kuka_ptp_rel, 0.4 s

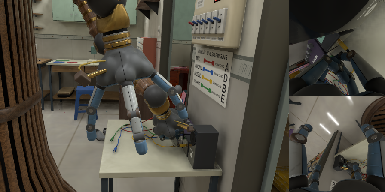R joints 106 76 -127 133 43 -63 -50, 398 -459 1048, 25 0 -97, 1 100 0, 195, tips 0 -110 179, 109 0 179, 0 109 179, -109 0 179. L joints -20 28 -53 54 -12 -85 155, 601 -87 817, 43 41 -80, 2 -90 -44, 2, tips 0 -4 163, -26 0 110, 0 -25 167, 15 0 140. Torso joints 613. Base. Camera 356 -945 1248, 11 96 -26, 99 -10 4

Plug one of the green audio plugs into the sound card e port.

R: PTP_REL {A1 0.15, A2 0.09, A3 -0.01, A4 0.23, A5 -0.06, A6 -0.03, A7 0.04}
L: PTP_REL {A1 1.19, A2 -1.65, A3 -1.18, A4 3.10, A5 -0.80, A6 -1.76, A7 0.35}
L: GRIP(0.0)
